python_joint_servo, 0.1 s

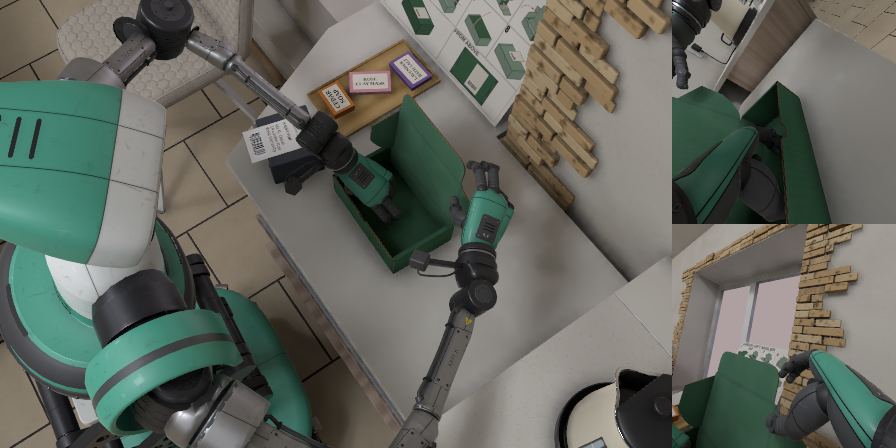R joints 72 57 -75 94 3 16 97, 613 -95 938, 26 78 -58, 69 26 67, 53, tips 15 13 124, 24 81 126, 6 81 125, -10 40 65, -22 40 58. L joints 86 42 -104 102 62 -31 -1, 509 37 738, 22 5 -98, -34 94 -3, 72, tips 15 -3 124, 24 -90 125, 6 -89 125, -10 -40 66, -21 -39 59. Torso joints 198. Base. Camera 186 -527 2041, 16 39 -90, 88 -48 -5
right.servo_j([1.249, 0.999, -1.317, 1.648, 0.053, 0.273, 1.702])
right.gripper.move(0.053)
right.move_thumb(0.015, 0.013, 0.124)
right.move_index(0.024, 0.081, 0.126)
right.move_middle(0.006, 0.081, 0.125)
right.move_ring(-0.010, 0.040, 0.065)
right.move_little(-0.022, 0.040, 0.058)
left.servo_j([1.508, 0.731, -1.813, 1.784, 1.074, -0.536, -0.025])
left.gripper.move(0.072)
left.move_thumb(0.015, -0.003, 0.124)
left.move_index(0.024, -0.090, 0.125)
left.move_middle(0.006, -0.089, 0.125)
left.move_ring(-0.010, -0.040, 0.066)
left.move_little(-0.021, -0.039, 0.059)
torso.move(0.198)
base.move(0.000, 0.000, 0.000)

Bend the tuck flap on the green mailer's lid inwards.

right.servo_j([1.091, 0.904, -1.153, 1.654, 0.062, 0.235, 1.528])
right.move_index(0.024, 0.080, 0.126)
right.move_ring(-0.010, 0.041, 0.066)
right.move_little(-0.022, 0.039, 0.059)
left.servo_j([1.498, 0.714, -1.824, 1.762, 1.070, -0.545, -0.026])
left.gripper.move(0.057)
left.move_thumb(0.018, -0.007, 0.125)
left.move_index(0.026, -0.085, 0.126)
left.move_middle(0.006, -0.090, 0.125)
left.move_little(-0.021, -0.039, 0.060)
